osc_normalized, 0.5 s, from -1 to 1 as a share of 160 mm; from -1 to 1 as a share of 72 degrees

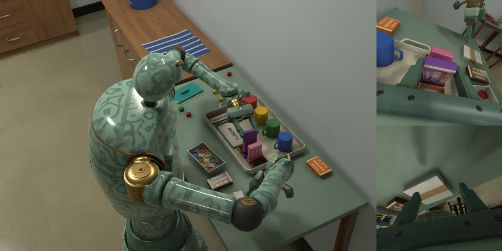R 398 -101 865, -47 1 -88, -2 -100 0, 74. L 414 222 902, 35 -87 -35, -90 -42 15, 58. Base. Camera 345 -1033 2110, -10 73 -67, 99 5 -10

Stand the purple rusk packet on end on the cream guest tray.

[0.000, 0.000, 0.000, 0.000, 0.000, 0.000, -0.34, 0.000, -0.109, -0.071, 0.184, -0.004, 0.013, -0.01, 0.000, 0.000, 0.000]
